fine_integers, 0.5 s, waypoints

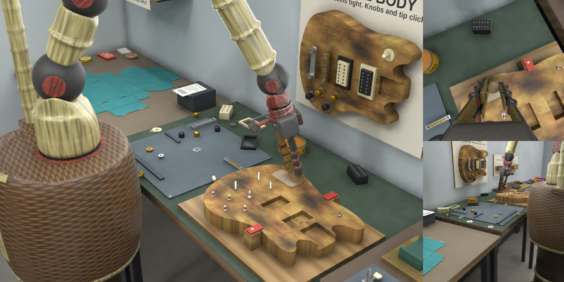R 593 -221 924, 27 -5 -96, -21 -98 -1, 26. Base. Camera -166 -1270 1695, 38 79 -47, 90 -44 -2
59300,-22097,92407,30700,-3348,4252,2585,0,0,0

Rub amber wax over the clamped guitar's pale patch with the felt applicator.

56687,-23044,92049,30687,-3384,4160,0,-4,-3,-1
